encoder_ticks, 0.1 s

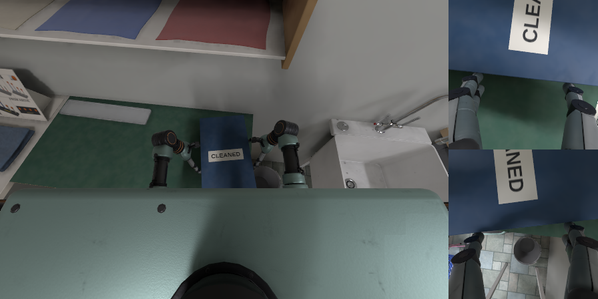R joints 1 1 94 25 -97 1, 416 -153 93, -4 40 -92, 100 3 -3, 126, tips 0 -75 145, 12 74 147, -12 74 147. L joints -7 -1 102 22 -93 11, 389 136 92, 3 -40 -92, -99 -16 4, 126, tips 0 76 145, 12 -73 147, -12 -74 146. Torso joints 901. Base. Head 0 66. Camera 112 -1 819, 41 0 -91, 0 -100 0
2064,2063,3114,2333,946,2063,126,0,-75,145,12,74,147,-12,74,147,1974,2031,3205,2302,989,2172,126,0,76,145,12,-73,147,-12,-74,146,901,0,0,2048,2048,2797

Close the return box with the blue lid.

2060,2050,3115,2325,954,2078,117,0,-71,147,12,73,147,-12,74,146,1980,2039,3198,2313,996,2174,126,0,71,147,12,-75,146,-12,-74,146,900,0,0,2048,2048,2797
